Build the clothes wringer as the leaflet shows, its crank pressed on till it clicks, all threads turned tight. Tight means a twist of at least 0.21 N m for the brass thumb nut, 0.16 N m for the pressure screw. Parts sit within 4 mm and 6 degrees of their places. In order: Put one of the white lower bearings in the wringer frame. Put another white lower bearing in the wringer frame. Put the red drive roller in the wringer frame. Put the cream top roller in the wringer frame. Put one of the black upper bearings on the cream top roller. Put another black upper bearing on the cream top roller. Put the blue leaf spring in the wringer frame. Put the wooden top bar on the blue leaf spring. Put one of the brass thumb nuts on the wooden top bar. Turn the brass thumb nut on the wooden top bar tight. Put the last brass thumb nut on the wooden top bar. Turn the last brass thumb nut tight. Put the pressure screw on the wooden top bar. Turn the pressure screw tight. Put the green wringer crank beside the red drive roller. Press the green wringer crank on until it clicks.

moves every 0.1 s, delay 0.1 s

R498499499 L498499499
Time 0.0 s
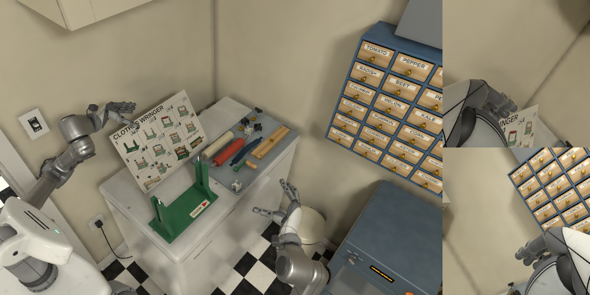C547 R541703384446526580576473560104t509490633i525612635m507613635r489613631e527766280 L421690465585544527534493406104t509510633i525388635m506387635r489387631e339740436

hold
Rr500489501
Rr499455493
Ri501500500r499437468
Rr500446443
Rr501475449
Rr501495472
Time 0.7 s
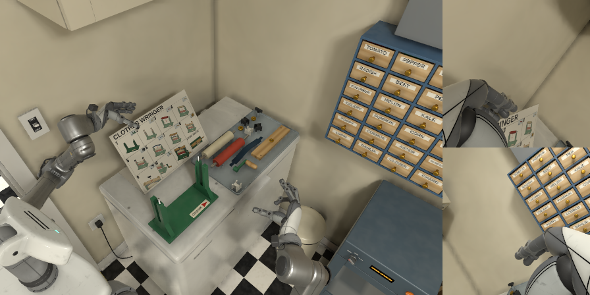C547 R541703384446526580576473560104t509490633i526612635m507613635r488544588e527766280 L421690465585544527534493406104t509510633i525388635m506387635r489387631e339740436

hold
Rt500502501i500499500r501500498
R494496504499499499500t501506501i500496501m500496500
R487491510498496498500t501509501i500493501m500493500r500500499
R477487518495493497500t502510500i500491500m500490500
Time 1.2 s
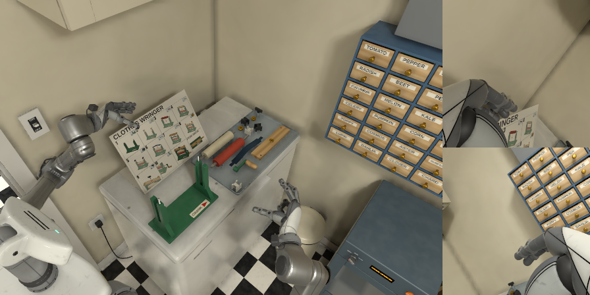C547 R539702385445527579575473561101t509493634i526610636m507611635r490543572e529764281 L421690465585544527534493406104t509510633i525388635m506387635r489387631e339740436

R469484524493491496500t501507500i500489500m500489500
R463483526491491494500i500491499m500489500
R458484526488491493500t500502499i500491500m500489500e525460530
R456487523484491491500t501505500i500490500m500489500e525454533
R456492519481492489500t501509500i500489500m500489500
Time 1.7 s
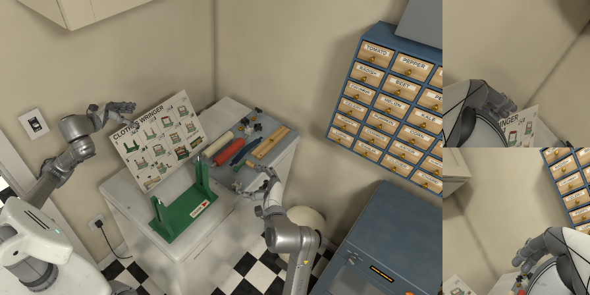C547 R520695398437545563560478577075t511503634i526594635m506594635r489543571e543744295 L421690465585544528534493406104t509510633i525388635m506387635r489387631e339740436

R464496509479497486500t502510500i500489500m500489500
R477498498478502484500t502510500i500496500m500495500
R492497483478506484500t502510500i500496500m500496500
R504495470479509485500t500504499i500496499m500497499 L499499499
R511492463483510487500t501518497i499488498m500489497r500500498
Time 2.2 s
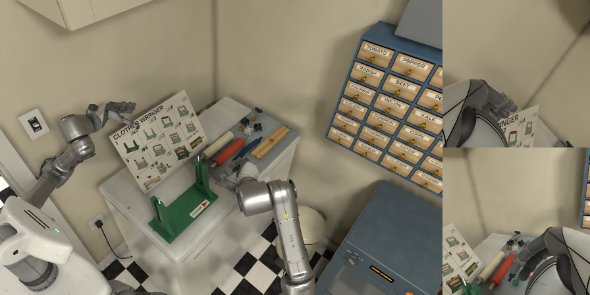C547 R509695397454580538558495581049t513517634i526582636m506582635r489543571e551711300 L421690465585544527534493406104t509510633i525388635m506387635r489387631e339740436

R512491461487509489500t500500501i499500500m501500500r501500500
R509492466490507492500t500503500i500501500m500500501e500476485
R505495475493504495500t499494501i501506501m500506502r500500501e499482485
R501497487496501497500e499486488
R499498495
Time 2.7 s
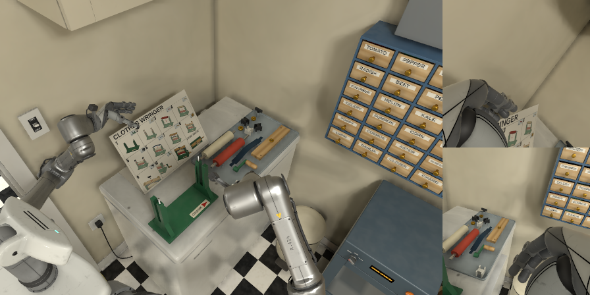C547 R515693379472592526568500573042t514522634i526580635m507580635r490543571e551697289 L421690465585544527534493406104t509510633i525388635m506387635r489387631e339740435

hold
hold
hold
hold
R498498498
hold
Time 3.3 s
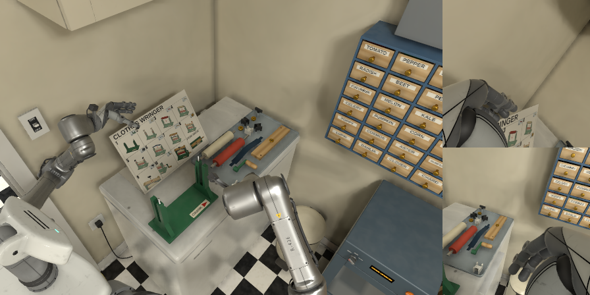C547 R515692379472593525568501573045t514520634i526581635m507581636r489543571e551696289 L421690465585544527534493406104t509510633i525388635m506387635r489387631e339740435

R498499499
hold
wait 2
B499497503
B497489512
B495478523
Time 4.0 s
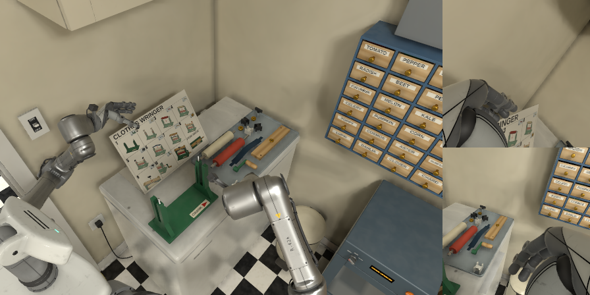C547 R514692379472593525567501574045t514520634i526581635m507581636r489543571e553696290 L420690465585544528534493406104t509510633i525388635m506387635r489387631e339740433

B493467534
B491457544
B489449552
B488443559
B488439563
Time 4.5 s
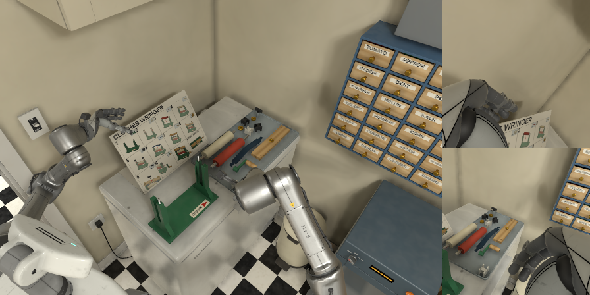C547 R519692384468593520555501584045t514520634i526581635m507581636r489543571e573696304 L413690454580544541549493413104t509510633i525388635m506387635r489387631e337740407

B488436566
B488437565
B488439563
B489443559
B490449553
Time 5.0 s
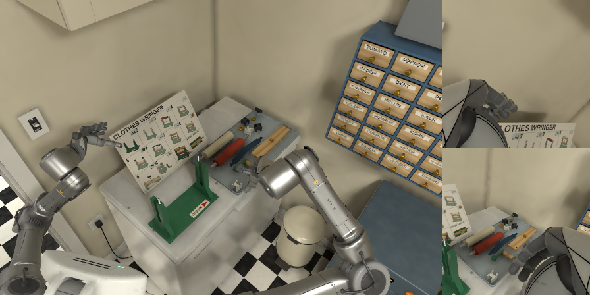C547 R525692393464593512533501594045t514520634i526581635m507581636r489543571e596696328 L405690435567544559569493427104t509510633i525388635m506387635r489387631e342740372

B491457545
B492466535
B495477524
R497498498 B497489512
B499494506
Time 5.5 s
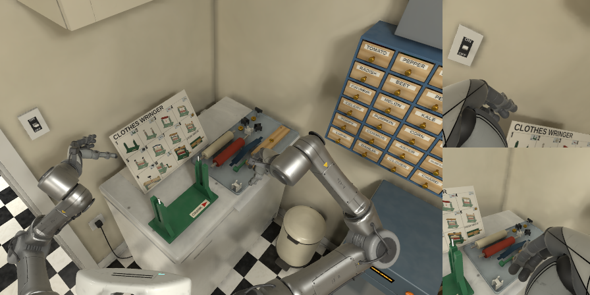C547 R527692399463593507520501598045t514520634i526581635m507581636r489543571e604696342 L402690424558544568578493438104t509510633i525388635m506387635r489387631e347740355

B501489511
B502478521
B503468531
B505458541
B506450549
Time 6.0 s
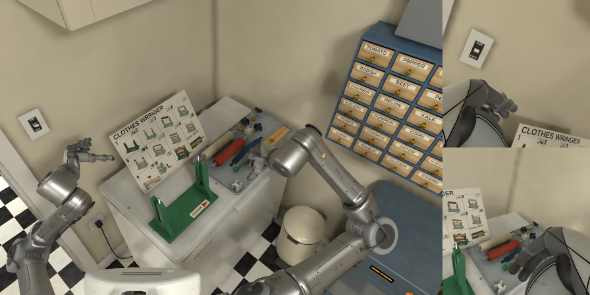C547 R527692405463593504512501599045t514520634i526581635m507581636r489543571e611696358 L400690420553544572582493444104t509510633i525388635m506387635r489387631e353740347

B506444555
B507439560
B508437563
B508437562
B508438561
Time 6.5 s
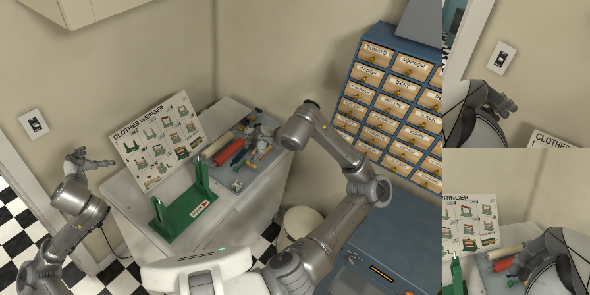C547 R527692425463593496490501599045t514520634i526581635m507581636r489543571e619696398 L401690412536544582593493463104t509510633i525388635m506387635r489387631e371740329

B507442557
B506447552
B505454545
B504463537
B503473527
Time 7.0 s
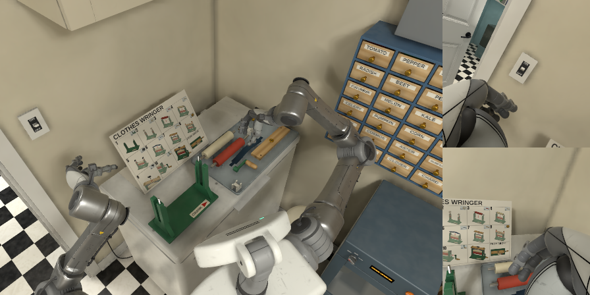C547 R524692443464593488470501596045t514520634i526581635m507581636r489543571e619696432 L402690405519544588598493482104t509510633i525388635m506387635r489387631e388740318

B501484516
hold
hold
hold
hold
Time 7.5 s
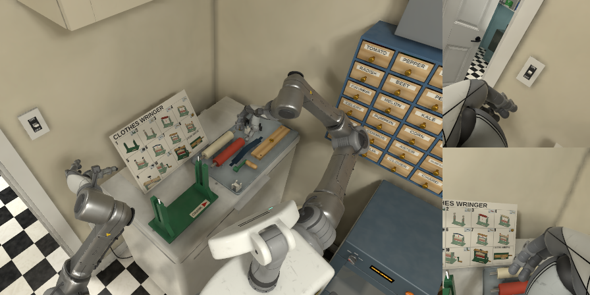C547 R522692445465593487467501594045t514520634i526581635m507581636r489543571e618696437 L402690403515544588599493486104t509510633i525388635m506387635r489387631e390740316

hold
hold
hold
hold
R500511500500497501500t500503500i500498500m500497500 L491497493500501500500
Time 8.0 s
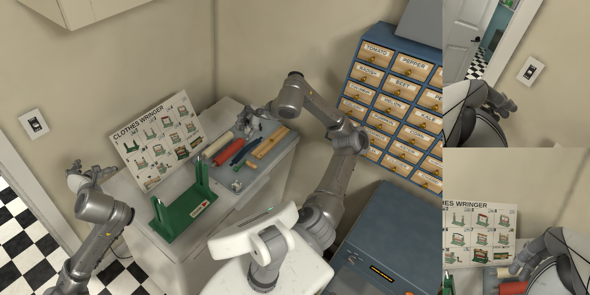C547 R522692446465593487467501594045t514520634i526581635m507581636r489543571e618696437 L402690403515544588599493486104t509510633i525388635m506387635r489387631e390740317

R502526503499494502500t500505500 L481495487499503499500
R503539505499492503500t502519496i499491498m500491497r500500498 L472494480499504499500
R503548506499490503500t500502500i500498500m500498500r500500501e513550488 L467494473499504499500
R503552506498488503500t500509499i499495500m500495499r500500499e510557486 L464495469500503499500
R503553507498488504500t498492502i500503501m500503501r500500501e509556482 L463497467
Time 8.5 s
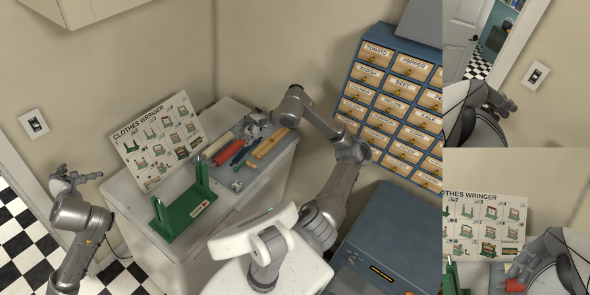C547 R523711448463591480453501588029t515531633i525575635m507575634r489543571e626718431 L389688394522545586598491480104t509510633i525388635m506387635r489387631e387741303

R503553507498489504500e506553480 L464499466
R504554507497489503500m500503501e503550479 L465500465501499500500
R504554507497488503500e500545479 L467501464501498500500
R503553507498488503500e498541480 L468503464501497501500
R503551507498489503500e495537482 L471504466501496501500
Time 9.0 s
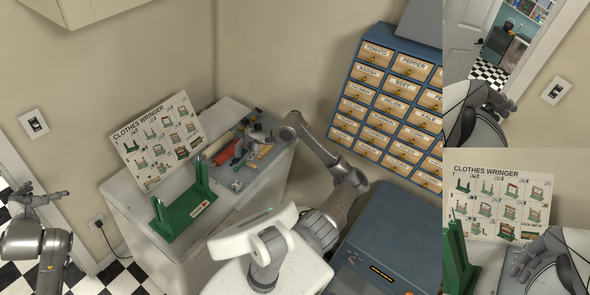C547 R525741453463587467434501575037t514525634i525577635m507577635r489543571e628745419 L370688375521544587598491481104t509510633i525388635m506387635r489387631e387745286

R503546506498490503500 L474504469500496501500
R502536504499492502500 L481503477500497501500
R501523503499495501500 L488502485500497501500
R501511501 L495500492
R501503500 L499500497
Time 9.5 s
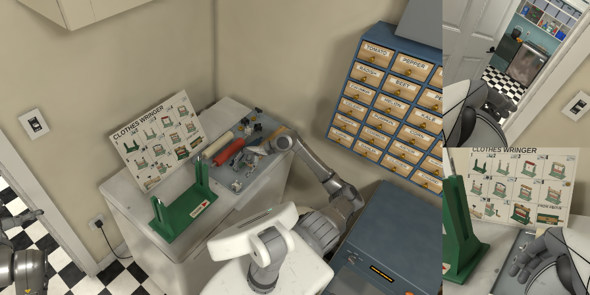C547 R526761455465584458424500565037t514525634i525577635m507577635r489543571e625755413 L359690363516544589599493486104t509510633i525388635m506387635r489387631e388747278

hold
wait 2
L501499499
R501498500 L502498498
hold
hold
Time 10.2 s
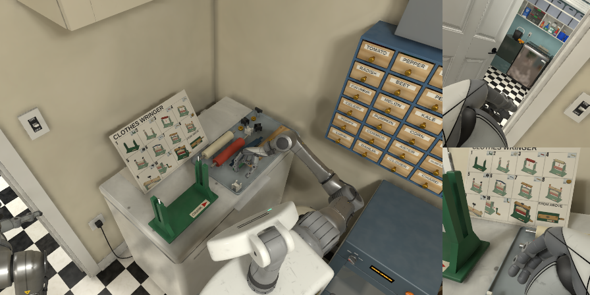C547 R526761455465584459424500565037t514525634i525577635m507577635r489543571e625755413 L359690362515544589599493487104t509510633i525388635m506387635r489387631e388747278

hold
R496508495
R492516489
R490520486500500501500
R490522487
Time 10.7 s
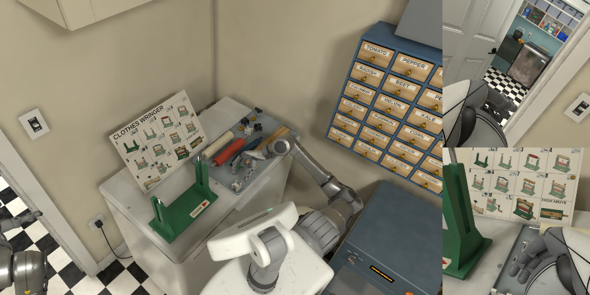C547 R523767452465584459424500565037t514525634i525577635m507577635r489543571e625758411 L359690362515544588599493487104t509510633i525388635m506387635r489387631e388747278

R493520491
R497517494500501500500
R499513497
R500511498e502501497
R501507499e503498499
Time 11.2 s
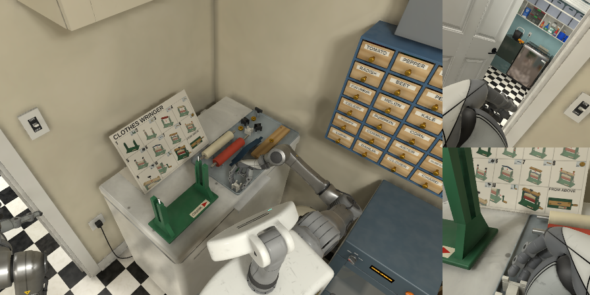C547 R521776449464584459424500566036t514525634i525577635m507577635r489543571e625762407 L359690362515544589599493487104t509510633i525388635m506387635r489387631e388747278

R501502499
hold
Rt499497500
Rt500501500i500499500m500498500
Rt501504500i500496500m500495500
Rm500495500
Ri500495500m500495500
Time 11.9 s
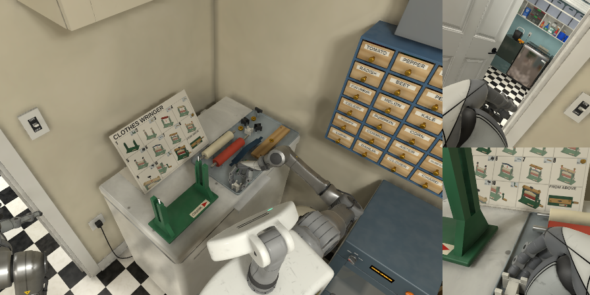C547 R521777449464584459424500566030t515529634i525575635m507574635r489543571e625762407 L359690362515544589599493487104t509510633i525388635m506387635r489387631e388747278

Rt500499500i500495500m500499500
hold
Rt500504499i500499500m500497499
Rt501514497i499496499m500493498r500500498
Rt502522494i499492497m500490496r500500497
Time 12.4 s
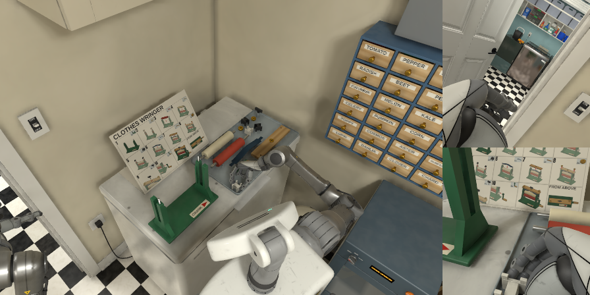C547 R521777449464584459424500566027t515529634i526572636m507572635r489543571e625762407 L359690362515544589599493487104t509510633i525388635m506387635r489387631e388747278

Rt502523493i499490497m500489496r500500497
Rt502522493i499489497m499488496r500500497
Rt502522493r500500497
Rt502522493r500500497
Rt502522493r500501497
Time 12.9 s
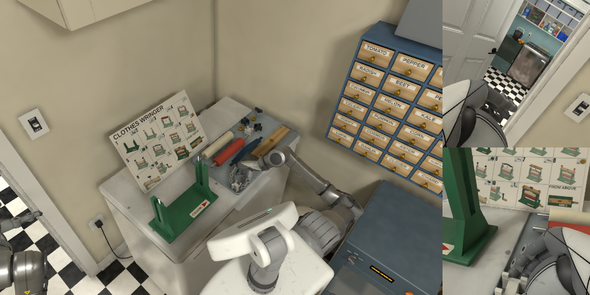C547 R521777449464584459424500566024t515531634i526571635m506571635r489543566e625762407 L359690362515544589599493487104t509510633i525388635m506387635r489387631e388747278

Rt502522493r500501497
R501497499t502526491i498488496m500487494r500501497
R500487499t504536485i498483494m499482492
R500474499501501500500t504537484i498482493m499481491r500501498
R499462497500505500500t504538484i498481494
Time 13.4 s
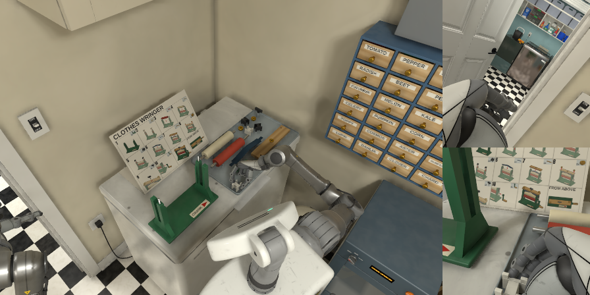C547 R521773449464584459425500566023t515531634i526571635m506571635r489545562e626759409 L359690362515544589599493487104t509510633i525388635m506387635r489387631e388747278

R498453495500510500500t504537484r500501499
R497448495500513500500t504537484r500501499e503477517
R497446494500515500500t504537484e502476518
R496446494500516500500t504537484e498471522
R496446494500517500500t504537484
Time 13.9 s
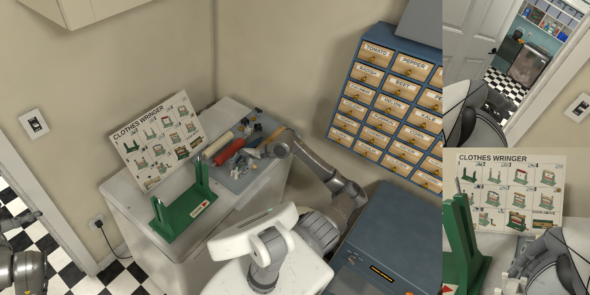C547 R519747447456584469441500581023t515531634i526571635m506571635r489546560e628745418 L359690362515544589599493487104t509510633i525388635m506387635r489387631e388747278

R496446493500517501500t504537483
R495446493500516501500t504537483i497481493
R493447492499517500500t504537484e483453530
R488451488499518500500t504537484m500480491e475451532
R476466479500518500500t504537484e458457536
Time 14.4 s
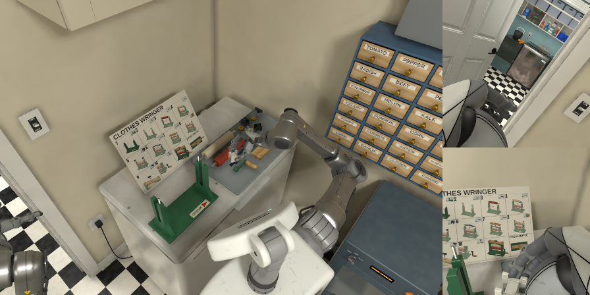C547 R515718444448584484471500596023t515532634i526571635m506571635r489546560e620720434 L359689362515544589599493487104t509510633i525388635m506387635r489387631e388747278

R464483471500517500500t504537484e439462538
R457492468500517500500t504537484e427460537
R456496467500517500500t504537484e420453530 Le500500500
R457497466500516500500t504537484e414453521
R457497465500516500500t504537484e412445509
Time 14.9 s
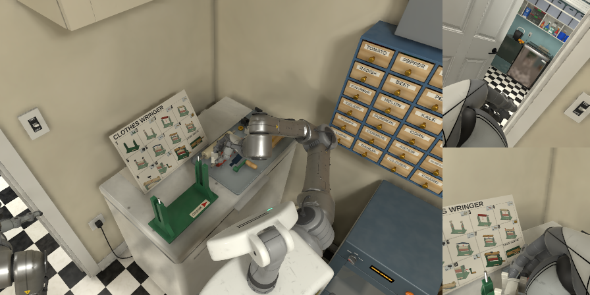C547 R494711430445584502504500600023t515532634i526570635m509571635r489546560e580697451 L359690362515544588599493487104t509510633i525388635m506387635r489387631e388747277

R457498465500516500500t504537484e418429495
R457498466500516500500t504537484e422425481
R457498467500516500500t504537484e424435471
R458498467500516500500t504537484e426450464
R458498467500516500500t504537484e430462458
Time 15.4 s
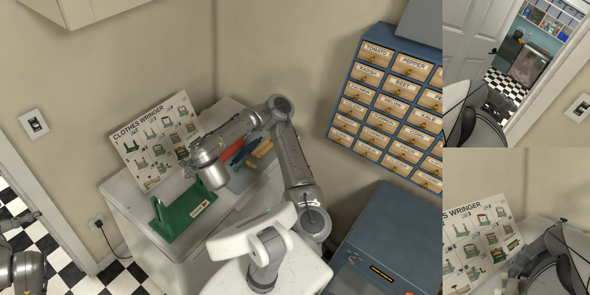C547 R469711412448583520534499594023t515532634i526570635m509571635r489546560e536662439 L359690362515544589599493487104t509510633i525388635m506387635r489387631e388747277

R458499468499516500500t505537484e437469454
R460502469499516500500t505537484e446472451
R465504472499515501500t505537484e454476450
R478509482500511501500t505537484e470485463
R492513492500507501500t505537484e483493479
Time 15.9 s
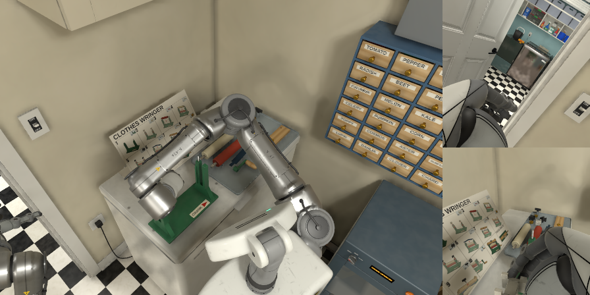C547 R448713396457583534561499579023t515532634i526570635m509571635r489546560e509648413 L359690362515544589599493487104t509510633i525388635m506387635r489387631e388747278

R500509499499504501500t505537484e493498492
Rt505537484
Rt505537484
Rt505537484
Rt505537484
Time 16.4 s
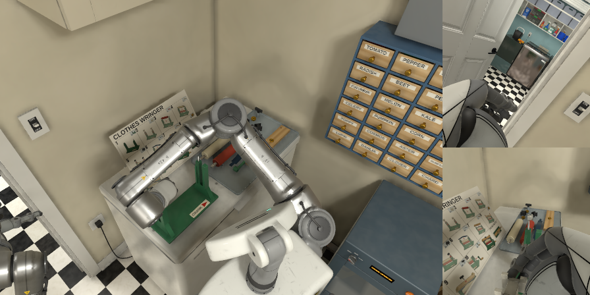C547 R447716395458583536565500576023t515532634i526570635m509571635r489546560e507647411 L359690362515544589599493487104t509510633i525388635m506387635r489387631e388747278

Rt505537484
R503500500t505537484
Rt505537484
Rt506537484
R502499500t506537484
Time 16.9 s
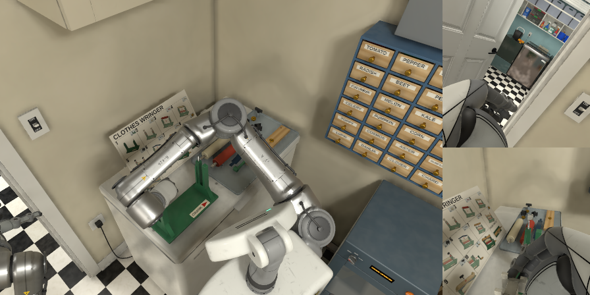C547 R447716395458583536565500576023t515532634i526570635m509571635r489546560e507647411 L359690362515544589599493487104t509510633i525388635m506387635r489387631e388747278

Rt506537484
Rt506537483m497480491
R501503502t506537483e499501499
R500510505498501500500t506537484e498499497
R499515504498502499500t506537484e496497494
R500516502t506537484e494496490
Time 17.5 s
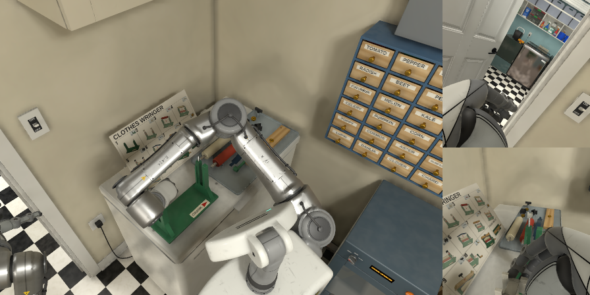C547 R446720397459584535566501575023t515532634i526570635m506571635r489546560e507646410 L359690362515544589599493487104t509510633i525388635m506387635r489387631e388747278

R501512500t506537484e496496492
R502505499t506537484e498498496
Rt506537484
Rt506537484
Rt506537484
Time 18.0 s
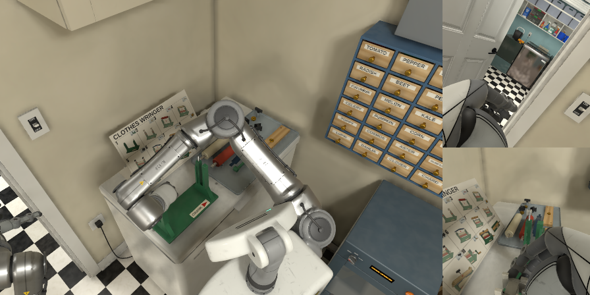C547 R446724397460584535567501575023t515532634i526570635m506571635r489546560e506644408 L359690362515544589599493487104t509510633i525388635m506387635r489387631e388747278

Rt506537484
R502501500500498501500t506537484e500497497
R502503500t506537484e500495495
R502503500t506537484m500481492e498496493
R502504499t505537484e497499495
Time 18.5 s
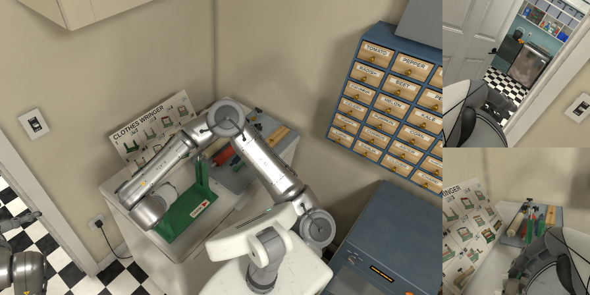C547 R446725397458584535565501576023t515532634i526570635m507571635r489546560e506642406 L359690362515544589599493487104t509510633i525388635m506387635r489387631e388747278

R501504499t505537484
R501504500t505537484m498480491
R502504500t505537484
R502503500t506537484
Rt506537484
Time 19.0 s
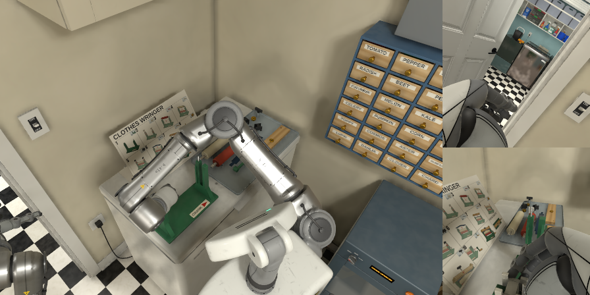C547 R446728397458584535565501576023t515532634i526570635m506571635r489546560e505643405 L359690362515544589599493487104t509510633i525388635m506387635r489387631e388747278

Rt505537484
Rt505537484
Rt505537484
R502505499t504531488i498485495m500484493
R502514499t504526491i498487496m500486495
R501522500t503523493i498489497m499488496
R501527500t503520494i498490497m499489496
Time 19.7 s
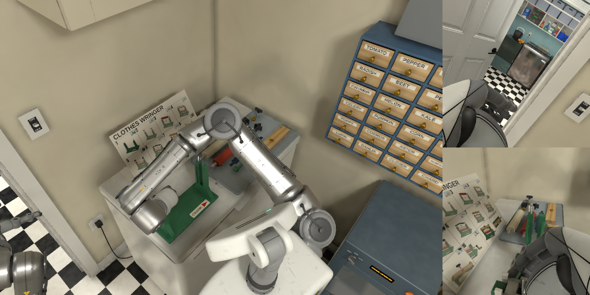C547 R446732397458584534565501576023t515531634i526570635m507571635r489546560e502647406 L359690362515544589599493487104t509510633i525388635m506387635r489387631e388747278

R502529500t503519494i499491497m499490496
R502530500t503518495i499492498
R502530500t503517496m500491497
R502530499t503516496m500492497
R501526499i499493498
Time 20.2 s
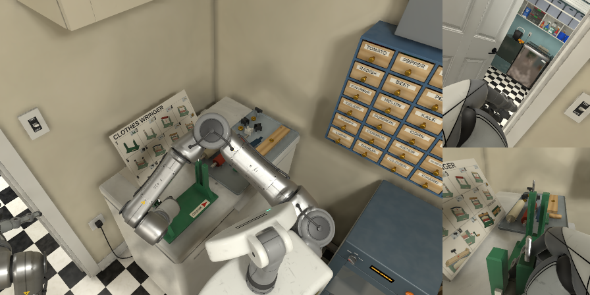C547 R446749397458584535565501576024t515530634i525571635m507571636r489546560e495658406 L359690362515544589599493487104t509510633i525388635m506387635r489387631e388747278

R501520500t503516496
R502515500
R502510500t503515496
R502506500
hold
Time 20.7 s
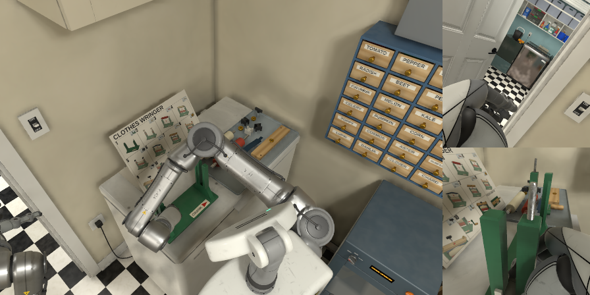C547 R446759397458584534565501576024t515530634i525571635m507571636r489546560e493663406 L359690362515544589599493487104t509510633i525388635m506387635r489387631e388747278

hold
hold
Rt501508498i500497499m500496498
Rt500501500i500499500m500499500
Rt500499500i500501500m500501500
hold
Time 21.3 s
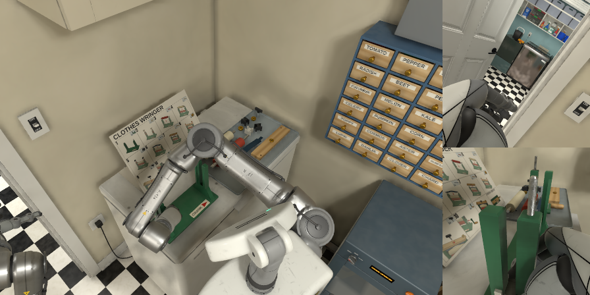C547 R446759397458584534565501576026t515529635i525571635m507571636r489546560e493663406 L359690362515544589599493487104t509510633i525388635m506387635r489387631e388747278

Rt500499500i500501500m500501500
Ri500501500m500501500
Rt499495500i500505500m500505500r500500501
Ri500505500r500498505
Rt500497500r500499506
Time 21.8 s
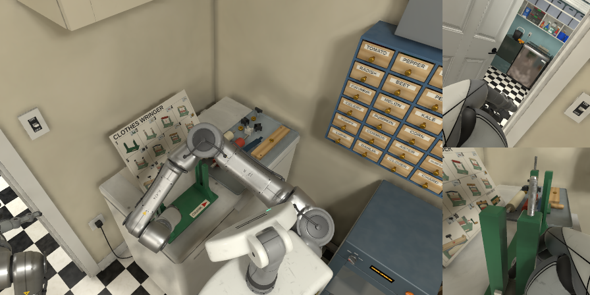C547 R446759397458584534565501576035t514524635i525576635m507576636r489546562e493663406 L359690362515544589599493487104t509510633i525388635m506387635r489387631e388747278

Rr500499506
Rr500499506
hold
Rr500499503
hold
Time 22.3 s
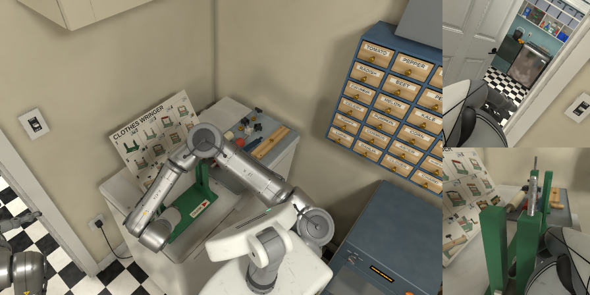C547 R446759397458584534565501576037t514524635i525577635m507577636r489544571e493663406 L359690362515544589599493487104t509510633i525388635m506387635r489387631e388747278

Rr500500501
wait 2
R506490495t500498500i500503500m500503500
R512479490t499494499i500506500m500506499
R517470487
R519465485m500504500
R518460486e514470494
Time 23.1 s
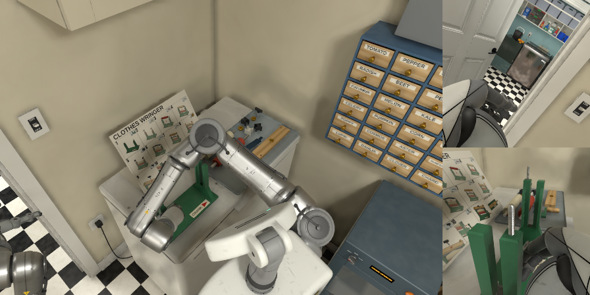C547 R451749393458584534565501576048t513519634i525583635m507583635r489544571e497654405 L359690362515544589599493486104t509510633i525388635m506387635r489387631e388747278

R515456489
R511452492
R508449495
R506447498501500499500e527464490
R507450502e530462487
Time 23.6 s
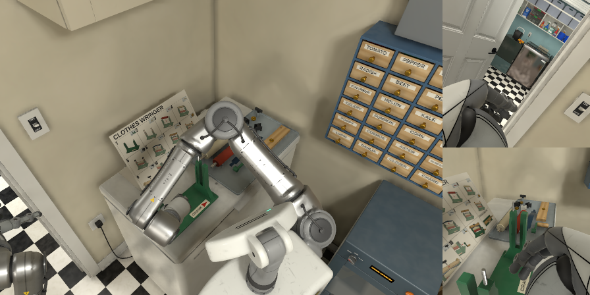C547 R457724388458584534565501576049t513518634i525583635m507584636r489544571e509636402 L359690362515544589599493486104t509510633i525388635m506387635r489387631e388747278

R515469518501500500500e532476504
R524489536501500500500e533491523
R529499547502500500500e535499530
R530500547e537501528
R529499544502500499500
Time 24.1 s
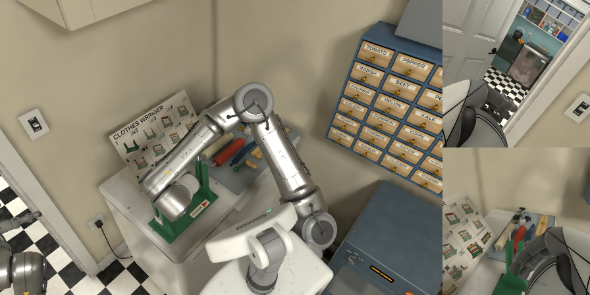C547 R468713404458583536564499577049t513518634i525583635m507584636r489544571e530629412 L359690362515544589599493486104t509510633i525388635m506387635r489387631e388747278

R529499543
R529499544502500500500
R529500545502500500500
R530500546502500499500e543506517
R529499545502500499500e543507513
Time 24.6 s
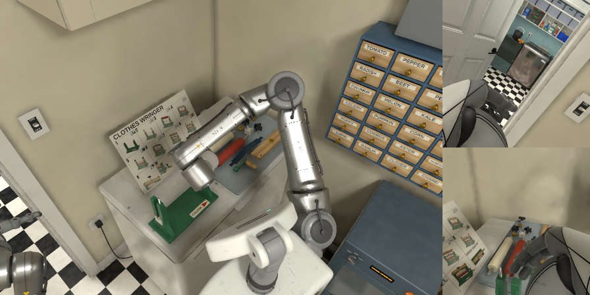C547 R483713429458583537564497577049t513518634i525583635m507584636r489544571e554632424 L359690362515544589599493486104t509510633i525388635m506387635r489387631e388747277

R529499544503500500500e543510512
R529501544e543514513
R529505545502500500500e542519514
R529509545502500499500
R528513544502500499500
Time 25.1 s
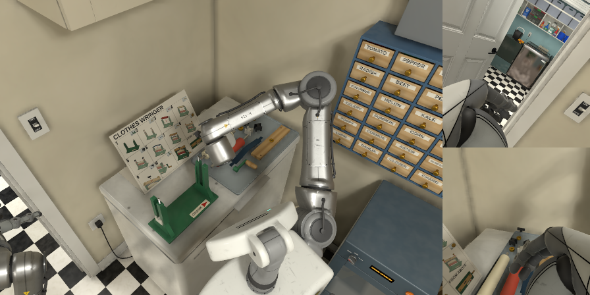C547 R498715454459582539563494578049t513518634i525583635m507584636r489544571e579640431 L359690362515544589599493486104t509510633i525388635m506387635r489387631e388747277

R527517542503500500500
R526521541
R526524540502500500500
R525525539502500500500e518518505
R525526539502500500500e514516504
